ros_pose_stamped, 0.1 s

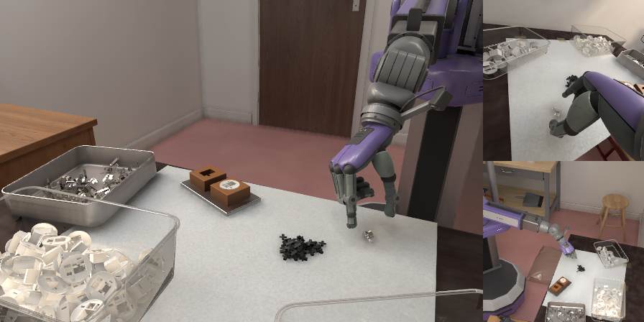R 555 487 42, -7 38 -92, 100 3 -6, 31, tips 15 13 122, 16 82 123, 6 36 87, -9 31 78, -18 32 70. Camera 894 883 353, -29 -86 -41, -94 33 -1
pose: {position: {x: 0.5548, y: 0.4865, z: 0.0417}, orientation: {x: -0.686, y: -0.700, z: -0.117, w: 0.161}}
gripper: {position: 0.0306}
thumb: {thumb_x: 0.0153, thumb_y: 0.0135, thumb_z: 0.1223}
index: {index_x: 0.0156, index_y: 0.0819, index_z: 0.1231}
middle: {middle_x: 0.0062, middle_y: 0.0362, middle_z: 0.0865}
ring: {ring_x: -0.0087, ring_y: 0.0314, ring_z: 0.0783}
little: {little_x: -0.0182, little_y: 0.0322, little_z: 0.0702}

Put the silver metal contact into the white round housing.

pose: {position: {x: 0.5560, y: 0.4865, z: 0.0388}, orientation: {x: -0.684, y: -0.696, z: -0.125, w: 0.182}}
gripper: {position: 0.0223}
thumb: {thumb_x: 0.0153, thumb_y: 0.0181, thumb_z: 0.1222}
index: {index_x: 0.0156, index_y: 0.0719, index_z: 0.1230}
middle: {middle_x: 0.0061, middle_y: 0.0362, middle_z: 0.0866}
ring: {ring_x: -0.0087, ring_y: 0.0316, ring_z: 0.0784}
little: {little_x: -0.0178, little_y: 0.0320, little_z: 0.0702}
